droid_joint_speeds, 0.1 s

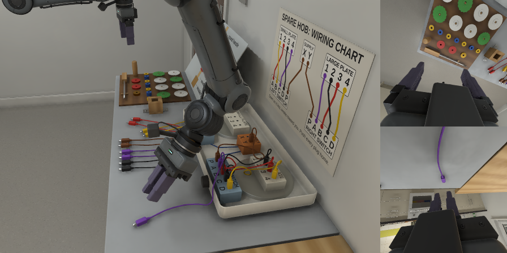R joints 40 69 -103 87 -68 -6 102, 71 -511 82, -64 -7 -77, 11 -99 -1, 17. L joints -38 7 -6 140 9 -101 0, 215 239 215, 0 0 -100, 0 -100 0, 94. Torso joints 786. Base. Camera -61 -1012 589, 35 77 -54, 91 -40 1

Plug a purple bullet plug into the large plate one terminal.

[-0.15, -0.41, 0.03, -0.65, -0.14, 0.18, -0.18, 0.82, 0.00, 0.01, -0.02, 0.03, -0.01, -0.03, 0.03, 0.00, -0.012, 0.000, 0.000, 0.00]
